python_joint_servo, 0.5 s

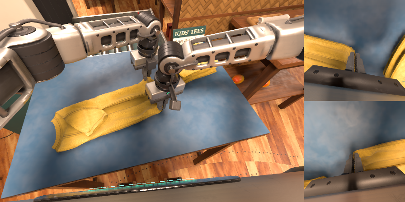R joints 83 29 -104 110 -101 73 -116, 362 -63 51, -2 5 -100, -34 94 6, 4. L joints 78 -1 -94 55 -99 84 77, 507 -18 51, -2 6 -100, 34 -94 -6, 4. Torso joints 438. Base. Head -5 57. Camera 110 -6 478, 54 -5 -84, -9 -100 0
right.servo_j([1.446, 0.502, -1.817, 1.928, -1.759, 1.276, -2.027])
right.gripper.move(0.004)
left.servo_j([1.364, -0.020, -1.632, 0.959, -1.726, 1.467, 1.348])
left.gripper.move(0.004)
torso.move(0.438)
base.move(0.000, 0.000, 0.000)
head.move(-0.088, 0.996)

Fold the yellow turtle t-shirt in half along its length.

right.servo_j([1.526, 0.437, -1.753, 1.959, -1.672, 1.373, -1.954])
right.gripper.move(0.000)
left.servo_j([1.435, 0.103, -1.591, 1.156, -1.690, 1.529, 1.408])
left.gripper.move(0.000)
head.move(-0.087, 0.995)
